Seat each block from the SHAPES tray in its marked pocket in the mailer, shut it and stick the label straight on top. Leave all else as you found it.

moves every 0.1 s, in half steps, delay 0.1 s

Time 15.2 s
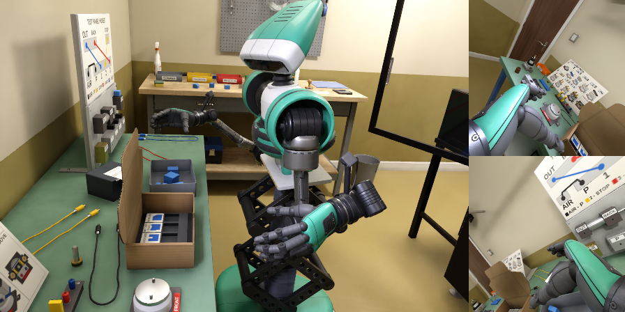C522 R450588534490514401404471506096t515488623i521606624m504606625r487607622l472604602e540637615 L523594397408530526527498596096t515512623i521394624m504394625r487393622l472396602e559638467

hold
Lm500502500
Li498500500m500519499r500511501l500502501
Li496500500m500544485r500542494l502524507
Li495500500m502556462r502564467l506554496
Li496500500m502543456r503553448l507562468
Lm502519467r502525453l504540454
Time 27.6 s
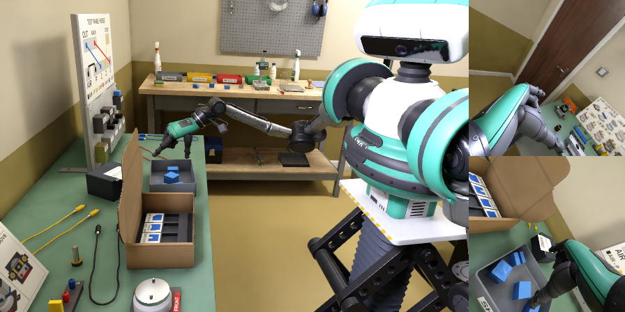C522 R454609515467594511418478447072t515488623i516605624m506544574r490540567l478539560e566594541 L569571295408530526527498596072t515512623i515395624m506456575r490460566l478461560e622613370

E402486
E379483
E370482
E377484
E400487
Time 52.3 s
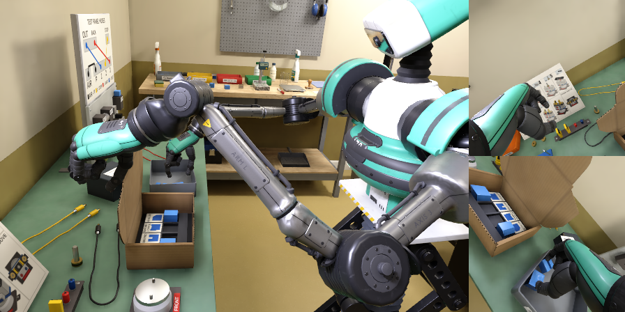C522 R462619503497600500412498452030t515515625i515578625m506544574r490540566l479539559e560575553 L448562375473595518596526509017t515475624i515431625m506456574r490460566l479461560e548575347

R501524510
hold
hold
hold
hold
R500518500500498500500
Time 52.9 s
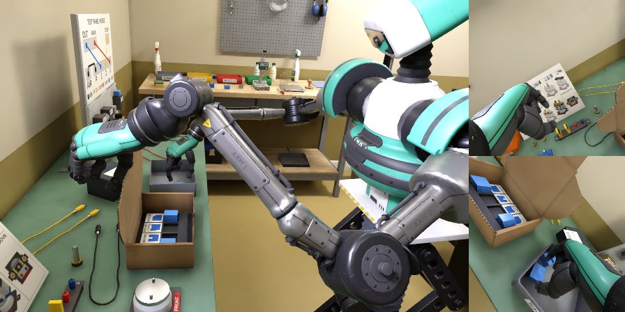C522 R463623505500600500412500452030t515515625i515578625m506544574r490540566l479539559e560575553 L448562375473595518596526509017t515475624i515431625m506456574r490460566l479461560e548575347

R498534502
R498542502
R500538502
R502522500
R500506500
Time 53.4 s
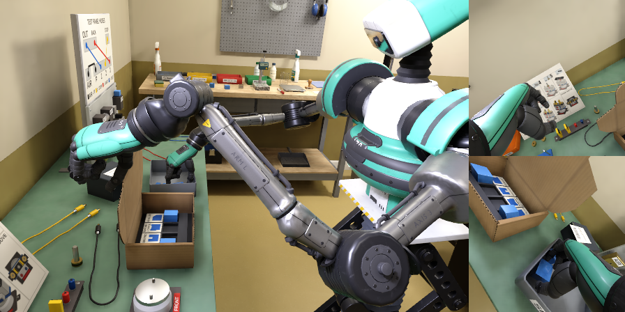C522 R462632505500600500413500451030t515515625i515578625m506544574r490540566l479539559e560578551 L447562375473595518596526509017t515475624i515431625m506456574r490460566l479461560e548575347

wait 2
Rt500502500i500498500
Rt500508500i500495500
Rt500510500
Rt500505500i500495500
Rt500504500i500495500
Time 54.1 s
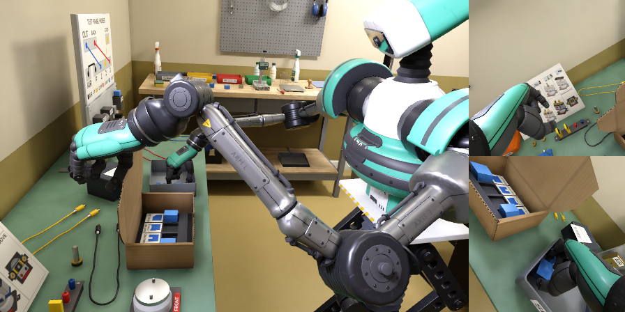C522 R462632505500600500413500451021t515522625i515573626m506544574r490540566l479539559e560578551 L448562375473595518596526509017t515475624i515431625m506456574r490460566l479461560e548575347

Rt500503499i500496499
Rt501512497i501489498m500500498r500500498l500500499
Rt501520494i502482495m500500497r500500497l500500497
R500496500t501521494i502480495m500500497l501500497
R500478500t501521494i502479494m500500497r500500497
R500456502500500502500m500500497r500500497l501501498
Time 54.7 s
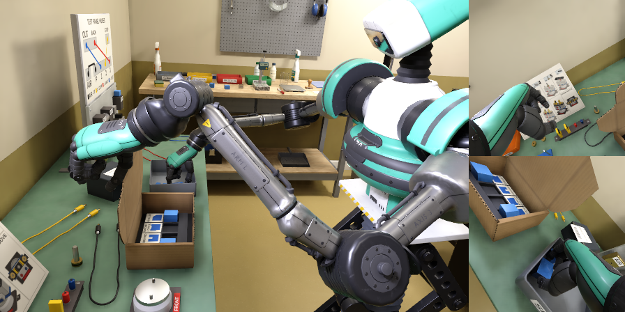C522 R462631505500600500413500451018t515525624i515572625m506544571r490540563l479539556e560578551 L447562375473595518596526509017t515475624i515431625m506456574r490460566l479461560e548575347

R501438504501500510500m500500497l500500498
R500430502503500520500m500500497r500500497l500500498
R497434494502502530500m500500497r500501497l500500498
R495442476500506532500
R496456444497512521500m500500497r500501498l500501498
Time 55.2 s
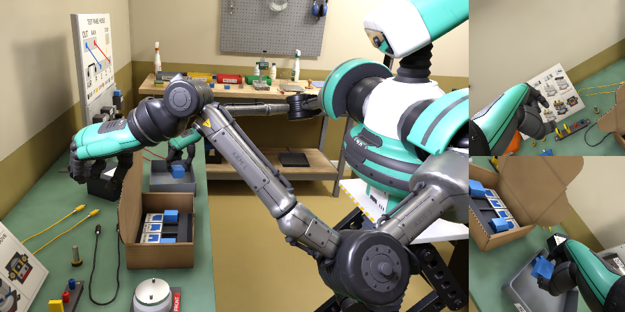C522 R461613504480598502413483453018t515525624i514572625m506544566r490541559l478540553e564571556 L448561375473595518596526509017t515475624i515431625m506456574r490460566l479461560e548575347

R498468413493518509500
R500482397494520499500m500501498r500501498
R502494395495520491500
R506504394496520484500m500501499r500501499l500501499
R510514396496522482500
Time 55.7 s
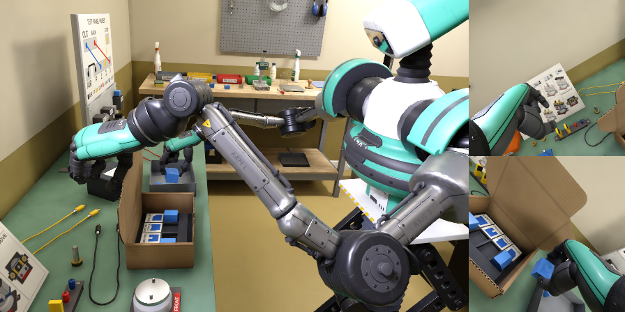C522 R461610477483599501406484471019t515525624i514572625m506545563r490542557l478541552e553586541 L447562375473595518596526509017t515475624i515431625m506456574r490460566l479461560e548575347

R510522396498522482500r500501499
R510530400500520482500
R511542416498516484500
R507552436498512486500
R505552465499506492500
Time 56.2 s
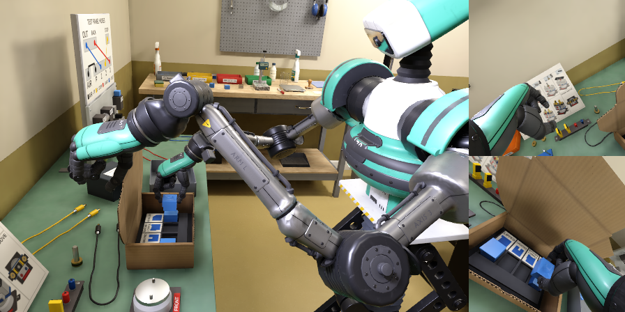C522 R464618455498600500401498487019t515525624i514572625m506545563r490543556l478542551e543594522 L447562374473595518596526509017t515475624i515431625m506456574r490460566l479461560e548575347

R502544488500502498500
R502526498
hold
hold
R500500500
R504502497
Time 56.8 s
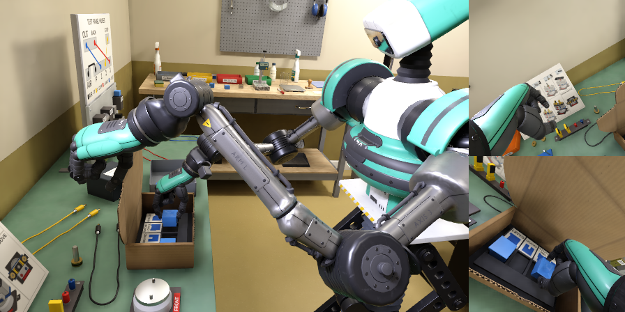C522 R464626451500600500401500488019t515525624i514572625m506545563r490543556l478542551e544597517 L448562375473595518596526509017t515475624i515431625m506456574r490460566l479461560e548575347

R507504495498498502500
R505504493e501498508
R504506497500498502500e499498506
R502506500t500520494i504479494
R500508500
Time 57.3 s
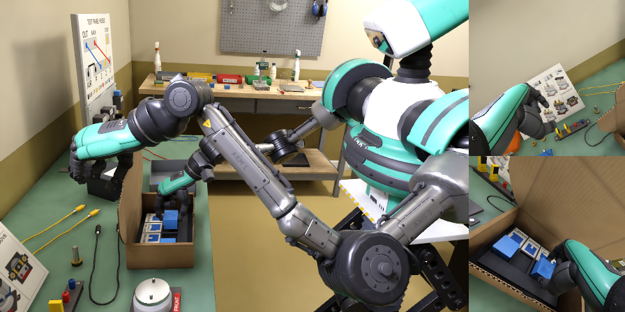C522 R465627450499600500401499487019t515525624i514572625m506545563r490543556l478542551e544597518 L448562375473595518596526509017t515475624i515431625m506456574r490460566l479461560e548575347

R500508500
R500510500
R500508500
R502508500
R502510500t504520495
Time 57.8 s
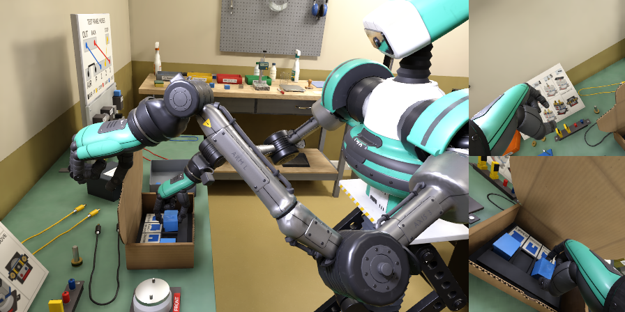C522 R465630450498600500401498487018t512525624i516572625m506545563r490543556l478542551e545597518 L448561375473595518596526509017t515475624i515431625m506456574r490460566l479461560e548575347

R502512500
R502512500
R500514500
R500498500
hold
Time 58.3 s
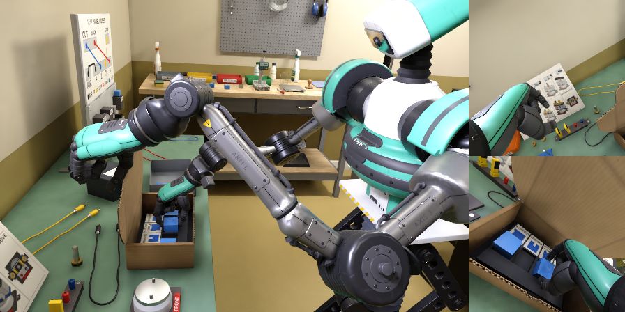C522 R465631450499600500401499487019t514524624i516571625m506545563r490543556l478542551e545598518 L448562375473595518596526509017t515475624i515431625m506456574r490460566l479461560e548575347

hold
Rt504521494i502480495
hold
hold
R500500500
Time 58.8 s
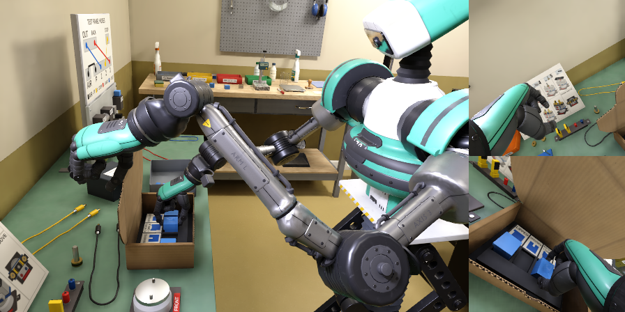C522 R465631450499600500401499487019t515524624i516571625m506545563r490543556l478542551e545598518 L448562375473595518596526509017t515475624i515431625m506456574r490460566l479461560e548575347

R502504498
R502508498
R502508500
R502510500
R500512500
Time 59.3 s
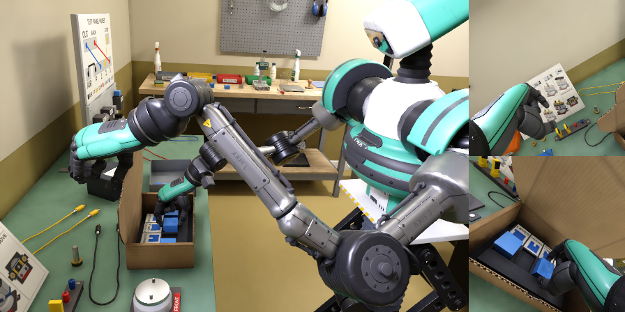C522 R465632450498600500401498487019t515525624i515572625m506545563r490543556l478542551e545598518 L448561375473595518596526509017t515475624i515431625m506456574r490460566l479461560e548575347

R500500500500500500500
hold
hold
hold
hold
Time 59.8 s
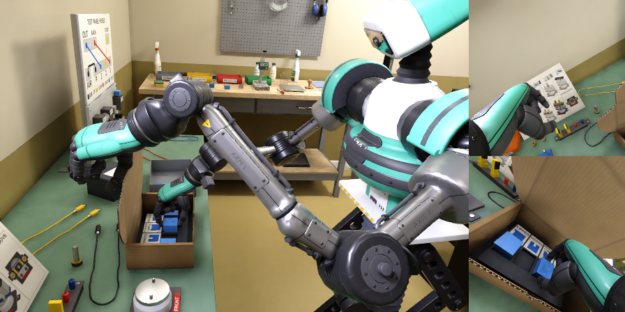C522 R465631450498600500401498487019t515525624i515572625m506545563r490543556l478542551e545598518 L448562375473595518596526509017t515475624i515431625m506456574r490460566l479461560e548575347

hold
Rt502517496i502482496
R500500500500500498500t501507499i501492499
Rt500499500i500501500
Rt500499500i500501500
Rt500499500i500502500
Rt500498500i500502500
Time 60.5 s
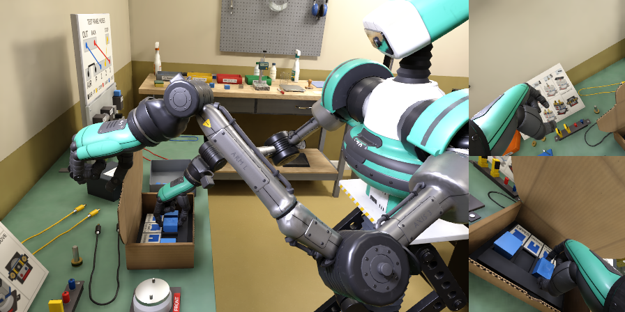C522 R465631450499600500401499487022t515523624i515574625m506545563r490543556l478542551e545598517 L448562375473595518596526509017t515475624i515431625m506456574r490460566l479461560e548575347

Rt500495500i500504500m500500501
Rt500490500i500508500m500499505r500497503l500499501
Ri500506500m500500506r500498506l501498505
Rm500500506r500499505l500498504
Rm500500506r500500503l501499506
Rm500499505r500500502
